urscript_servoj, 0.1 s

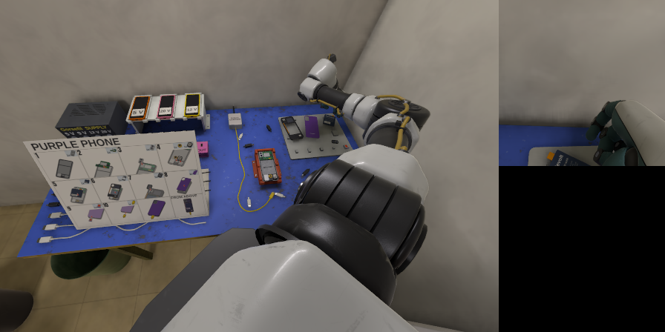R joints -10 74 72 44 -93 149, 222 -780 72, 12 -27 -96, -92 -40 0, 33, tips 15 14 109, 16 80 110, 7 43 74, -10 40 66, -21 39 60. Torso joints 326. Base. Head -47 55. Camera 63 -59 613, 35 -41 -84, -73 -68 3
servoj([-0.1831, 1.2928, 1.2552, 0.7610, -1.6170, 2.5965])
rq_move(168)
set_thumb([0.015, 0.014, 0.109])
set_index([0.016, 0.080, 0.110])
set_middle([0.007, 0.043, 0.074])
set_ring([-0.010, 0.040, 0.066])
set_little([-0.021, 0.039, 0.060])
set_torso([0.326])
set_base([0.000, 0.000, 0.0000])
set_head([-0.8169, 0.9615])

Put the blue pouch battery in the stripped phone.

servoj([-0.1040, 1.2028, 1.2011, 0.6492, -1.6218, 2.5467])
rq_move(169)
set_middle([0.007, 0.044, 0.074])
set_ring([-0.010, 0.041, 0.065])
set_base([0.000, 0.000, -0.0001])
